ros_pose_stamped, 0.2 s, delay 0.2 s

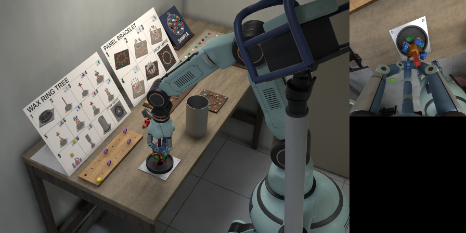R 388 57 113, -2 2 -100, -82 -57 1, 2, tips 0 -9 146, 8 5 147, -8 4 147. Base. Camera -63 1022 1186, 29 -70 -65, -92 -39 1
pose: {position: {x: 0.3881, y: 0.0566, z: 0.1134}, orientation: {x: -0.887, y: 0.462, z: 0.012, w: 0.003}}
gripper: {position: 0.0022}
thumb: {thumb_x: 0.0000, thumb_y: -0.0089, thumb_z: 0.1465}
index: {index_x: 0.0080, index_y: 0.0047, index_z: 0.1466}
middle: {middle_x: -0.0080, middle_y: 0.0044, middle_z: 0.1472}
base: {forward: 0.0000, left: 0.0000, turn_left: 0.000}

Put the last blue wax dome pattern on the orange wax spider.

pose: {position: {x: 0.3891, y: 0.0573, z: 0.1124}, orientation: {x: -0.870, y: 0.492, z: 0.022, w: 0.005}}
gripper: {position: 0.0000}
thumb: {thumb_x: 0.0000, thumb_y: -0.0075, thumb_z: 0.1460}
index: {index_x: 0.0069, index_y: 0.0044, index_z: 0.1464}
middle: {middle_x: -0.0054, middle_y: 0.0036, middle_z: 0.1455}
